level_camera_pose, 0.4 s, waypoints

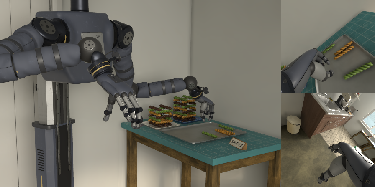R -50 257 1095, 0 100 0, 82 0 -57, 96, tips 15 -12 123, 21 106 124, 4 106 125, -13 107 122, -28 104 102. L 346 469 2028, 0 100 0, -85 0 -52, 10, tips 15 -29 124, 15 -65 125, 6 -43 74, -10 -40 66, -22 -39 59. Base. Camera 541, 0 16 99, 100 0 0
R487564524500600500582500443096t500500500i500500500m500500500r500500500l500500500 L586617757500600500415500448010t500500500i500500500m500500500r500500500l500500500 B500500500

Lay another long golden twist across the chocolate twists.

L605625748500600500414500449010t500499500
